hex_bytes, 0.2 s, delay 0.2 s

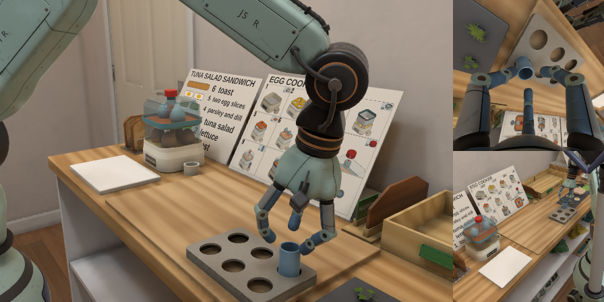R 98 300 544, -16 97 18, -65 -24 72, 44, tips 0 -30 147, 26 15 147, -26 15 146. Base. Camera 395, 0 30 96, 100 0 0

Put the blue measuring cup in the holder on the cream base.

8027DD88A800800800B08800800800800800800800800800800800800
